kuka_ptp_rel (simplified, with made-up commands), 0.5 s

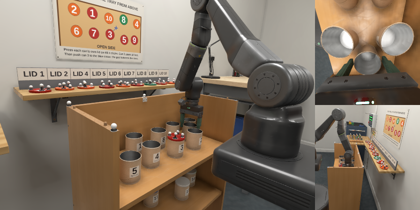R joints 18 54 100 -1 27 70, 452 -201 72, 0 0 -100, 100 3 0, 86. Torso joints 386. Base. Camera -37 589 390, 66 -72 -22, -73 -68 4

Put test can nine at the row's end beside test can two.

PTP_REL {A1 0.04, A2 0.09, A3 -0.07, A4 0.50, A5 0.01, A6 -0.71}
GRIP(65.1)
